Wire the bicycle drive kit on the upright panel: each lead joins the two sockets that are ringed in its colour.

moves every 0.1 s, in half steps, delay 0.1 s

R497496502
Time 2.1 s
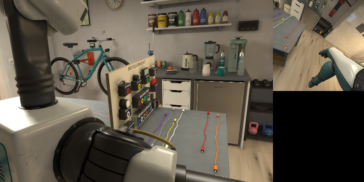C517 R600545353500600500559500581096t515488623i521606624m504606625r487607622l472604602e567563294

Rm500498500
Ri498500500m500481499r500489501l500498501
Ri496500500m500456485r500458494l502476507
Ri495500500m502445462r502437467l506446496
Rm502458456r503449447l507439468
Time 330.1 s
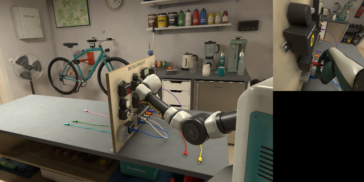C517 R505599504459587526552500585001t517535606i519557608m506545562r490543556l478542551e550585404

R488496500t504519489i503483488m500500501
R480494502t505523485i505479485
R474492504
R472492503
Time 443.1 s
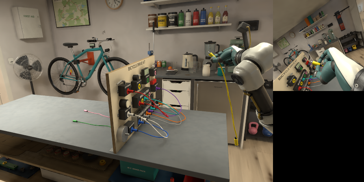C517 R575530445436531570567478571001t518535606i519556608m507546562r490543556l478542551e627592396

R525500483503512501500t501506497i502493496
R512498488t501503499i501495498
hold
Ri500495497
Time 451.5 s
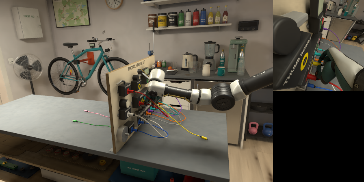C517 R509599514455588515547510588000t515536605i518557608m507545563r490543557l478542551e590574452

R477494500t507522486
R487496498
R495496499
R499496498
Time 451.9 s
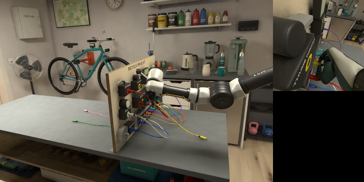C517 R507598514455588515547510588000t514537605i518557608m507545563r490543556l478542551e589572451

hold
hold
hold
R498496497t504512494i503487493
R500496496t499500500i500499500
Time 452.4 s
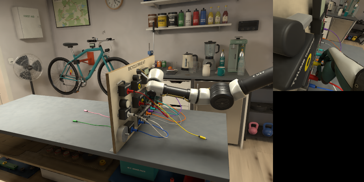C517 R508598514454588515547509588000t514536605i518557608m507545563r490543556l478542551e590573452

Rt500498500i500502500
Rt500496500i500504500
R502496496t501493501i499508499m500499503r500499502l500499501
R504496495t502491502m500500506r500497503l500500503
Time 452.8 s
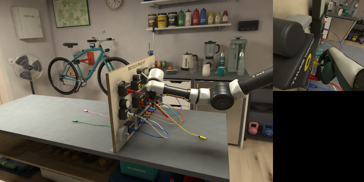C517 R507598514454587515547510588002t514535605i518559609m507545563r490543556l478542551e590573452

R507494496t503491502i499507499m500499507r500498506l500499504
R509490495t503493501m499500506r500499504l501498506
R514480496t503496500m499500505r500500503
R520468495t501503500r500500502l500500502
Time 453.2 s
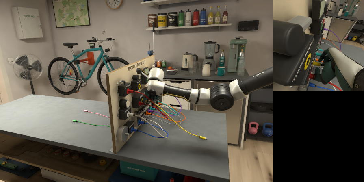C517 R508597513454588515546510588014t517526607i518565607m507543571r490540561l478540555e590574453

R532448490500498500500t500505500i500499501m500500502r500500502l500500502
R540436485499494498500t499501499i500499500r500500504
R539440484495482496500t499504497i501494498m500500499r500500501l501499500
R533460485493470492500t499500500i500499500m500500501r500500502l501500501
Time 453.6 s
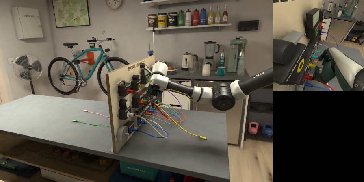C517 R513589512454588514545510589012t518528607i517567608m506543574r490540564l478540559e594575456

R526478489492462491500m500500501l501500501
R521486492494460490500
R515490493494460490500t500499500i500501500
R511492491492460491500
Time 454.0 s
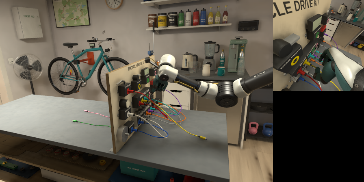C517 R518584510458591500525512596011t517528607i517566608m506543574r490540566l479539560e602575465

R511494491492460491500
R511496491492462491500
R511496491492462491500
R511498491493460492500
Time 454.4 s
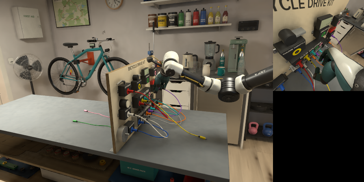C517 R521584508466593485499516599012t517528606i518566608m506543574r490540566l479539560e608572473

R511498491493460492500
R513500490493460492500
R513498490493460492500
R513500490494460494500
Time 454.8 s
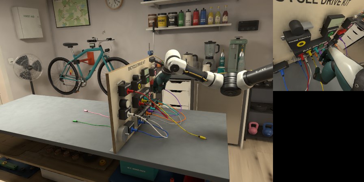C517 R523584506477593473474521594012t517528606i518566608m506543574r490540566l479539560e614568480

R514502489494460494500
R516502488492462495500
R516502488492462495500
R518502487492460495500
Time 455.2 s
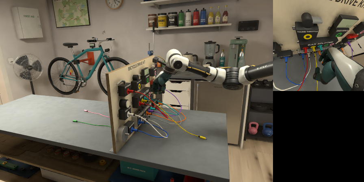C517 R526585504490593464450527583012t517528606i518566608m506543574r490540566l479539560e619562486

R520504486494460494500
R521504488493460497500
R521506488493460497500
R522506487493460497500
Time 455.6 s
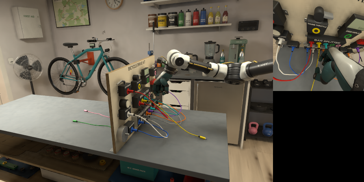C517 R530587501504591459431532565012t517528606i518566608m506543574r490540566l479539560e623557490

R523506484492460498500
R526506485492460498500
R528508485493460500500
R528508485493460500500
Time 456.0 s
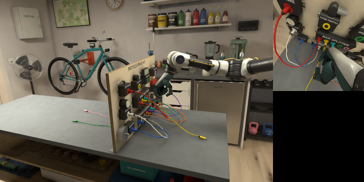C517 R535589499517589457417536542012t517528606i518566608m506543574r490540566l479539560e625553492

R528510485493462500500
R528510485491460501500
R530512484492460502500
R532514483492460502500
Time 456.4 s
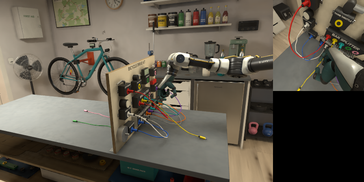C517 R540591496528587459409538516012t517528606i518566608m506543574r490540566l479539560e627550493

R532516483492460502500
R532516483492460502500
R532518483491462505500
R532520483491462505500
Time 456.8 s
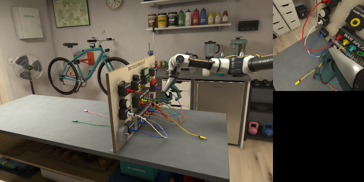C517 R546595494538585463407536488012t517528606i518566608m506543574r490540566l479539560e628550494

R530522484491462505500
R531524482490460506500
R529526483490460506500
R530528480488460507500
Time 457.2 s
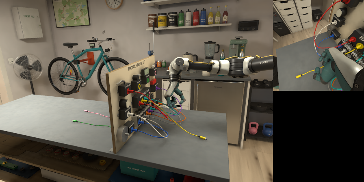C517 R552600491543584469413531462012t517528606i518566608m506543574r490540566l479539560e628551493

R527530479488462507500
R528532481489462509500
R526534482489462509500
R527538484489462509500
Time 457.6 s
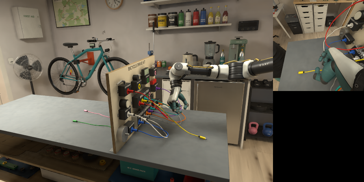C517 R558606488547585474425523438012t517528606i518566608m506543574r490540566l479539560e627556491

R526540482487462510500
R526542485487464510500
R524542486487464510500
R523542488489466509500
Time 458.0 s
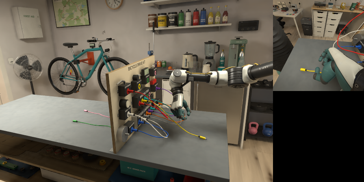C517 R563615485547586479442512419012t517528606i518566608m506543574r490540566l479539560e625563488

R519538489491472508500
R515530491492478507500
R512522493494484506500
R509516495495488503500
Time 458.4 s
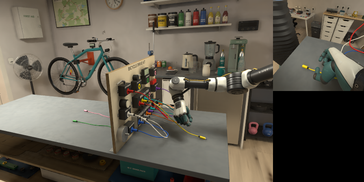C517 R566623484546587482459503409012t517528606i518566608m506543574r490540566l479539560e623569483

hold
R502500496498498501500
R503496498
hold
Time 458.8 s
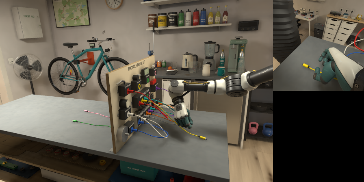C517 R567626484546587482464500407012t517528606i518566608m506543574r490540566l479539560e621571481

hold
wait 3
R503496498
hold
hold
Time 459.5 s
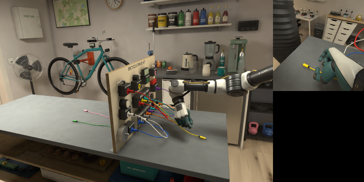C517 R567625484545587482464500407012t517528606i518566608m506543574r490540566l479539560e622571482

R502496496
hold
R510500494500502500500
R523508488500504500500
R536518483502508499500
R545526478500510500500
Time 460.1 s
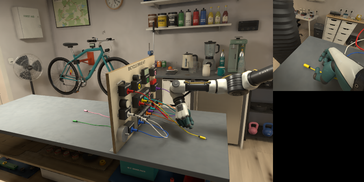C517 R569626483545587481463500407012t517528606i518566608m506543574r490540566l479539560e625570483

R547536477500510500500
R542544480500510500500
R528544488501508502500
R515538493
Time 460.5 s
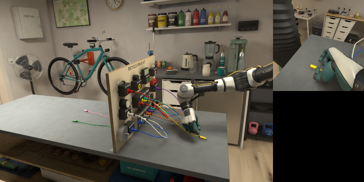C517 R577634479544587479457500410012t517528606i518566608m506543574r490540566l479539560e635567488

R503530498
R500522496
R500516496
R501510497500500500500
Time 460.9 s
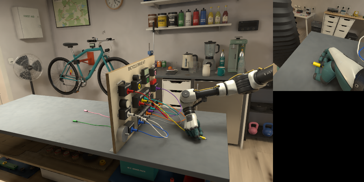C517 R579641478543587478455500411012t517528606i518566608m506543574r490540566l479539560e636571486

R502506499
hold
hold
Rt500504501i500496501
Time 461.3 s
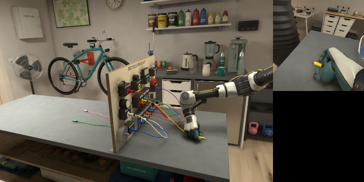C517 R579642478543588478455500411011t518528606i518566607m506543574r490540566l479539560e635573485

hold
Ri500495500
Rt500503500i501495500
Ri501495500
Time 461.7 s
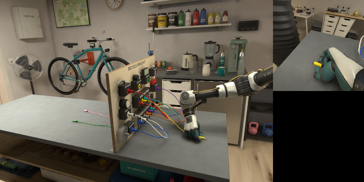C517 R579642478543588478455500411006t518532606i518562608m506543574r490540566l479539560e635572485

Ri500495500
Rt499502500i500495500
Rt499499500i500499500
Rt500502499i501497499m500500499r500500499l500500499
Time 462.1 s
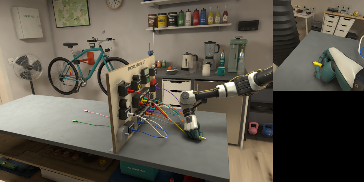C517 R579642478543588478455500411002t518533607i518557608m506543574r490540566l479539560e635572485

Rt500505497i501495497m500500497r500500497l500500497
Rt500507497i501494497
Ri501494497m500500497r500500497
Rm500500497r500500497l501501498
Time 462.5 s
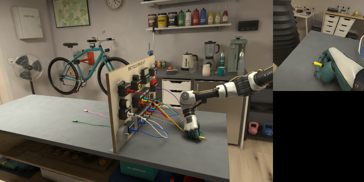C517 R579643478543588478455500411001t518534605i519557607m506543572r490540563l479539557e635573485

Rm500500497l501501498
Rm500500497r500500497l501501498
Rm500500497r500500497l500500498
R501494497t500508497i501491496m500500497l500500498
R501488497t501510496i502490495m500500497r500501498l500500498
